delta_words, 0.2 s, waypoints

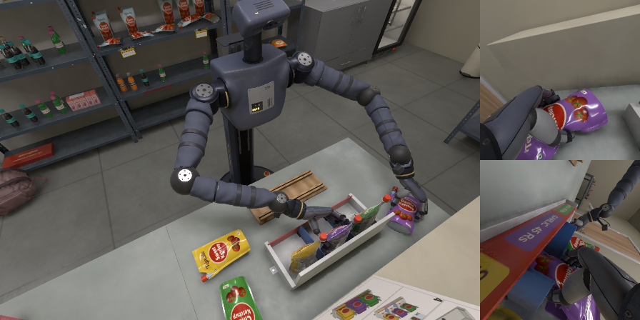R 278 747 306, 52 32 -79, 82 7 57, 53, tips 20 14 125, 21 82 126, 4 80 126, -13 87 122, -27 98 106. L 588 817 429, -24 90 -37, -75 7 65, 54, tips 19 -12 125, 21 -82 125, 4 -80 126, -12 -87 122, -28 -99 105. Base. Camera 1658, -4 75 66, 100 5 0

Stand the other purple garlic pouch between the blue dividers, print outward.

R right 0 open 27t496481500i499504501m500515501r500512499l499507496 L right 0 close 15t501493499i500504500m500502500r500501500l500500500 B500500500
